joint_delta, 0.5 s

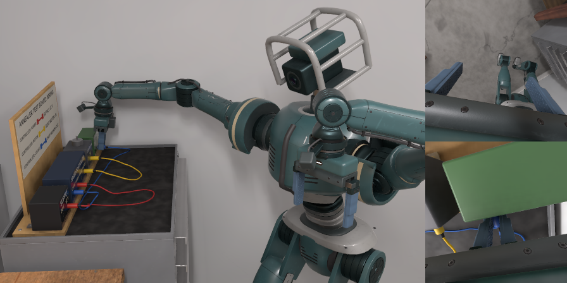R joints 10 99 -18 51 102 -82 -3, 295 -764 51, 10 -8 -99, -61 -79 0, 13. L joints 153 57 -123 109 -53 101 -133, 354 279 233, 0 0 -100, 0 -100 0, 110. Torso joints 395. Base. Camera 1069 793 696, -60 -72 -35, -76 65 -1

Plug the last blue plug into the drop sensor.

R158524768405576529455488 L495491500494501498500500
